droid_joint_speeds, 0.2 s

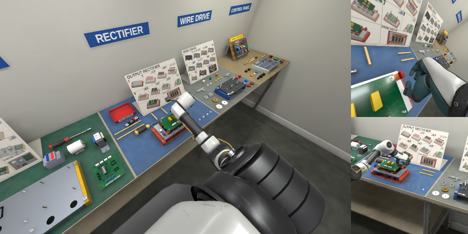R joints 12 28 91 -5 -75 51, 483 -486 94, 6 -7 -100, 64 -76 9, 7, tips 17 31 107, 18 63 108, 6 43 74, -9 40 66, -21 39 60. Torso joints 447. Base. Head -39 48. Camera 52 -55 698, 52 -42 -75, -63 -77 0

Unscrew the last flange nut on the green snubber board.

[0.27, -0.48, -0.12, -0.51, -0.17, -0.01, 0.92, 0.000, 0.000, 0.000, 0.000, 0.000, 0.000, 0.000, 0.000, 0.000, 0.000, 0.000, 0.000, 0.000, 0.000, 0.000, 0.000, 0.000, 0.000, 0.00, 0.00, 0.00]
